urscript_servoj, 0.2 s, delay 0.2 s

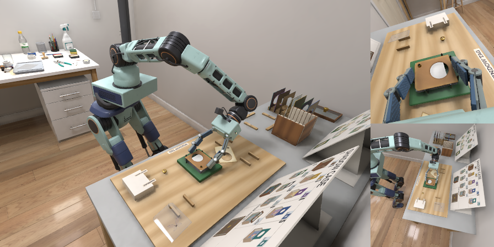R joints 18 71 39 72 100 -100 149, 557 -175 854, -28 -77 -57, -94 34 0, 92. Torso joints 335. Base. Camera 781 -732 1379, -40 74 -54, 86 50 5
servoj([0.3094, 1.2329, 0.6792, 1.2597, 1.7476, -1.7394, 2.5970])
rq_move(86)
set_torso([0.335])
set_base([0.000, 0.000, 0.0000])

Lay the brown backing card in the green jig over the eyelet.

servoj([0.3081, 1.2299, 0.6729, 1.2577, 1.7574, -1.7320, 2.5889])
rq_move(91)
